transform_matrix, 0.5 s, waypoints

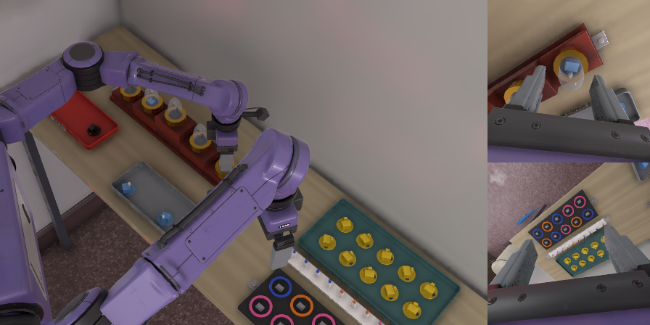R 520 -213 415, 0 0 -100, 0 100 0, 94. L 597 203 94, 0 0 -100, -27 -96 0, 63. Base. Camera 260 -685 1323, 24 55 -80, 94 -35 5
right matrix: -1.000 0.001 0.001 0.520 0.001 1.000 0.000 -0.213 -0.001 0.000 -1.000 0.415; gripper: 0.094
left matrix: 0.963 -0.268 0.000 0.597 -0.268 -0.963 0.001 0.203 0.000 -0.001 -1.000 0.094; gripper: 0.063
base: 0.000 0.000 0.000

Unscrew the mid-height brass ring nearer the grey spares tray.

right matrix: -1.000 0.002 0.002 0.520 0.002 1.000 -0.001 -0.213 -0.002 -0.001 -1.000 0.415
left matrix: 0.897 -0.441 0.005 0.565 -0.441 -0.897 0.000 0.270 0.005 -0.002 -1.000 0.146
